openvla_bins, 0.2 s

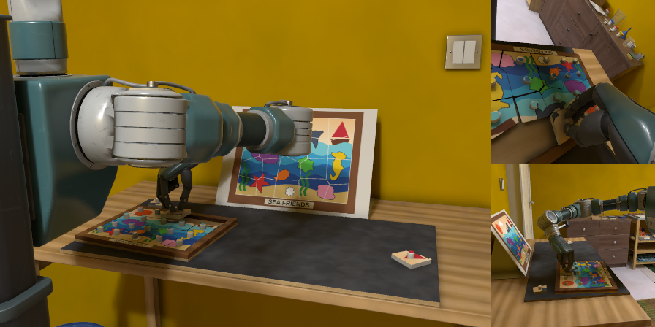R -172 105 1229, 2 97 22, -95 8 -29, 6, tips 15 37 124, 24 57 125, 6 57 126, -10 43 56, -22 42 51. Base. Camera 432, -2 -97 -23

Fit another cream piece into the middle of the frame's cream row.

128 130 128 128 129 128 0 128 128 128 128 128 128 128 128 128 128 128 128 128 128 128 128 128 128
